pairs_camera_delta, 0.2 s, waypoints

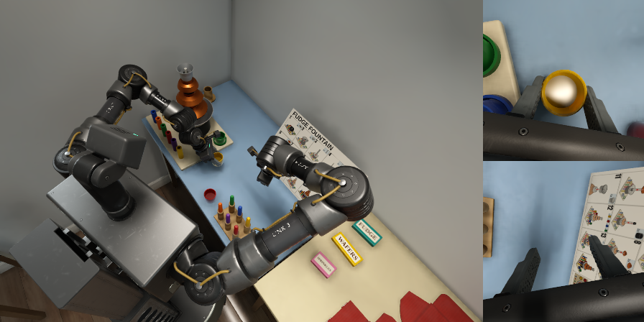R 104 50 1045, 5 23 97, 49 -86 18, 68. L -112 -13 1274, 45 42 79, 16 83 -54, 52. Base. Camera 1867, 4 -55 -83

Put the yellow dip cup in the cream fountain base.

R: position x=+0 y=-1 z=+0 rotation rx=+0.0 ry=+0.0 rz=+0.0 | L: position x=-75 y=-67 z=-24 rotation rx=+0.2 ry=-2.5 rz=-3.9 grip=-7 | base forward=+0 left=+0 turn_left=+0.1
